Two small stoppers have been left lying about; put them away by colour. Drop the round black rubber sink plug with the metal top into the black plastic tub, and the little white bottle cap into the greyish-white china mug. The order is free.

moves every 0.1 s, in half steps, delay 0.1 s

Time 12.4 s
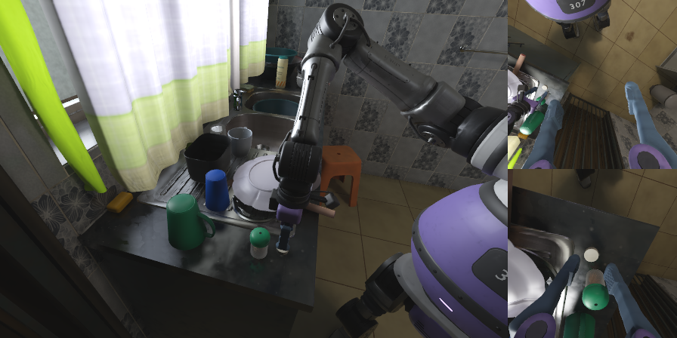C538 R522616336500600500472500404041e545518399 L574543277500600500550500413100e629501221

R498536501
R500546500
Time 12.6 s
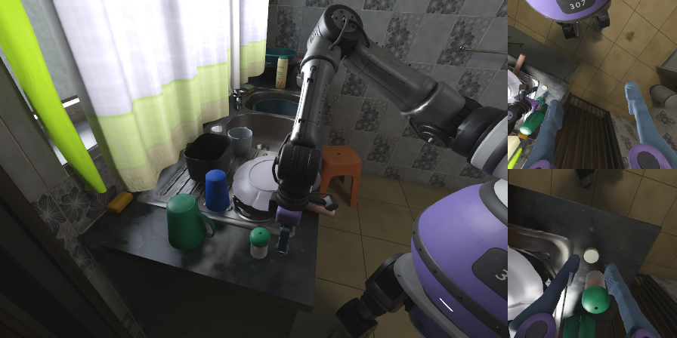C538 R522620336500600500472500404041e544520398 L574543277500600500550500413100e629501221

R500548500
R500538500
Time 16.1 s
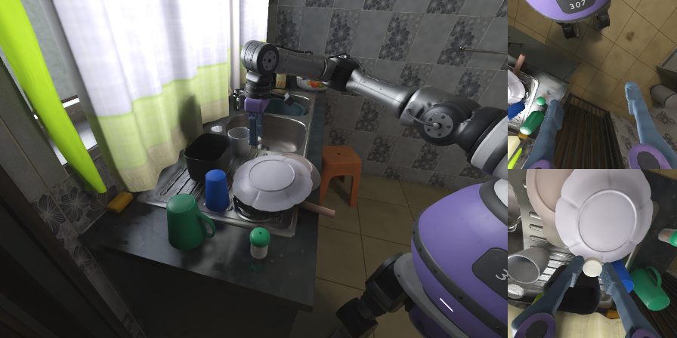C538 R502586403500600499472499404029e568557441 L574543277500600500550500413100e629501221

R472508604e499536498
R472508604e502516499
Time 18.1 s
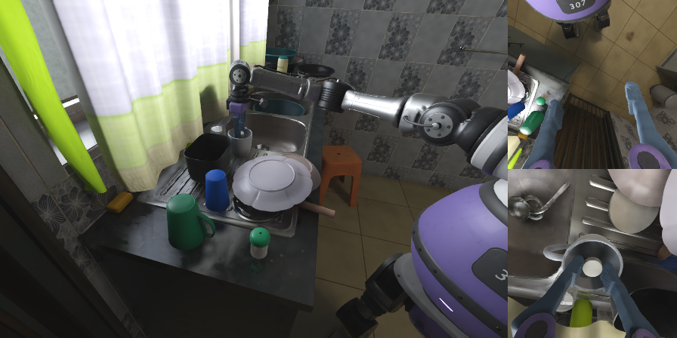C538 R490610444500600500472500404029e569569440 L574543277500600500550500413100e629501221

R500520500500500500510e503502501
R500508500500500500509
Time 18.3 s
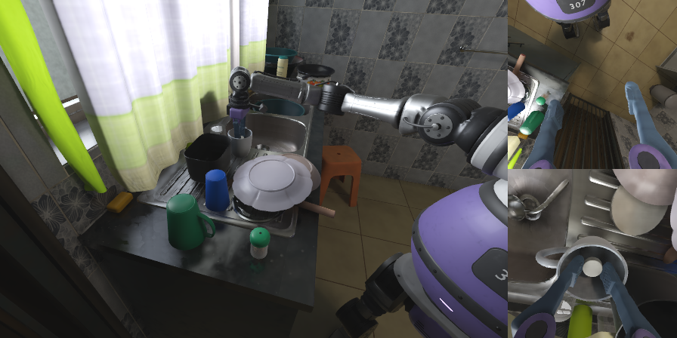C538 R490613444500600500472500404029e569569441 L574543277500600500550500413100e629501221

hold
R500500500
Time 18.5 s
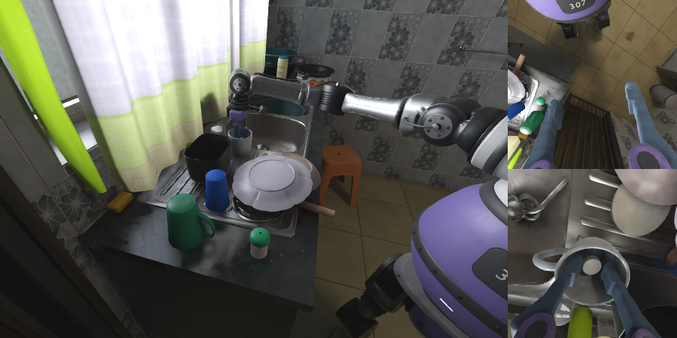C538 R490613444500600500472500404039e569570441 L574543277500600500550500413100e629501221

hold
hold
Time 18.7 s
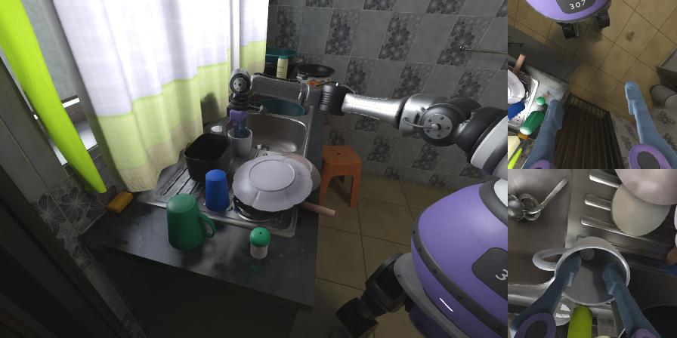C538 R490613444500600500472500404038e569570441 L574543277500600500550500413100e629501221

R500486500
R500470500
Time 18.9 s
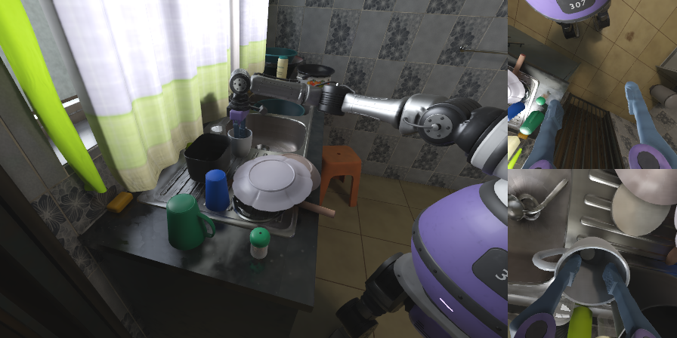C538 R490613444500600500472500404038e569569441 L574543277500600500550500413100e629501221

R500444500
R499422498
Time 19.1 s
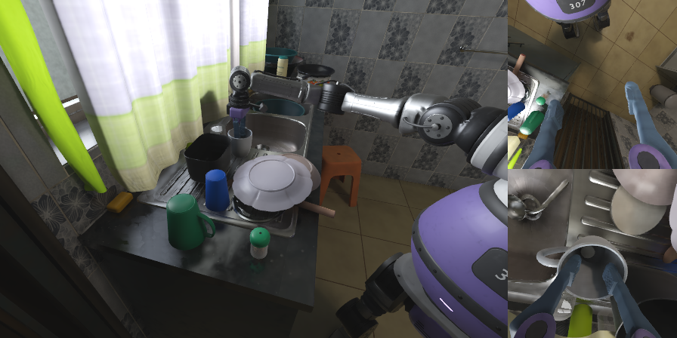C538 R490609444500600500472500404038e569567441 L574543277500600500550500413100e629501221

R503410490e500430506
R505410479500500500540
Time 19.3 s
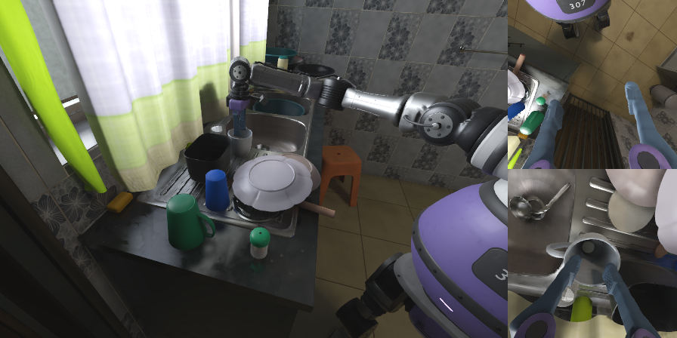C538 R490599443500600500472500404038e569559442 L574543277500600500550500413100e629501221

R508424457500500500540
R512440438499500498540
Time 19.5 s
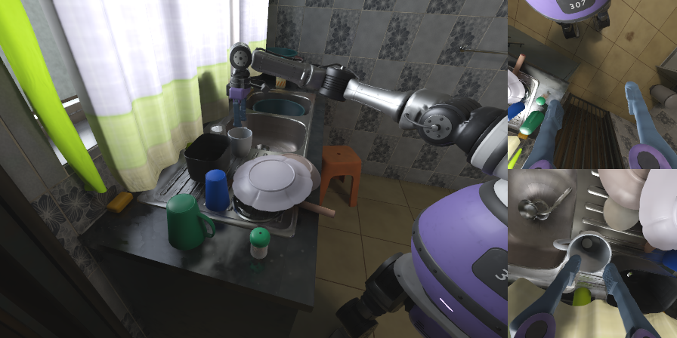C538 R491589440500600501472500404039e568553441 L574543277500600500550500413100e629501221

R512462434499500498540
R511478441500500500533
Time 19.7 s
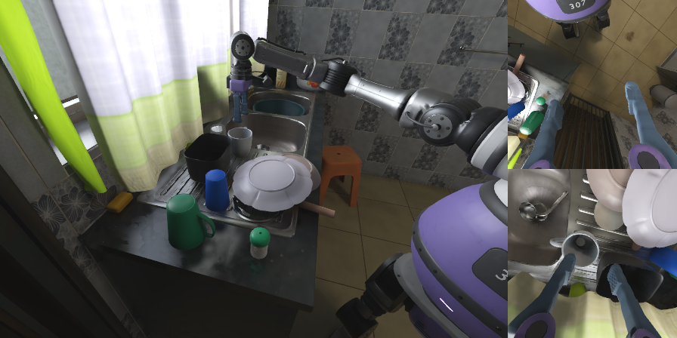C538 R492583433500600501472501404081e568550441 L574543277500600500550500413100e629501221

R508488459
R505492477
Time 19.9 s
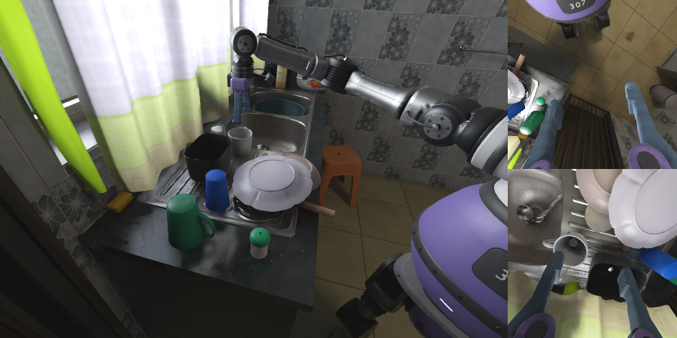C538 R493581427500600501472501404100e568550441 L574543277500600500550500413100e629501221

R502498489
hold
